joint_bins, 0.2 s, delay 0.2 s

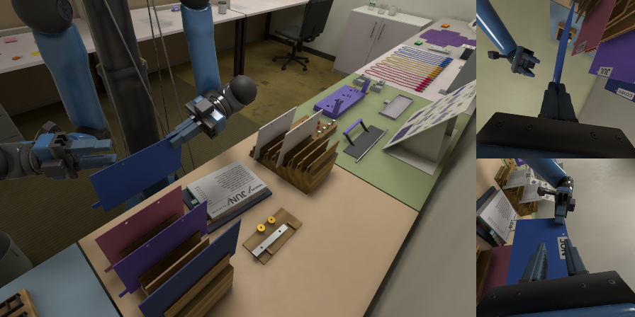R joints 52 -3 127 101 -106 36, 385 -266 270, 54 84 0, 0 0 100, 32. L joints -20 17 114 67 -86 -33, 455 -142 282, -2 -97 -24, 98 3 -20, 5. Torso joints 675. Base. Camera 869 -364 656, -50 53 -68, 70 72 5

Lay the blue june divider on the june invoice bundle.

128 128 128 128 128 128 87 141 135 117 142 120 150 0 128 128 128 128
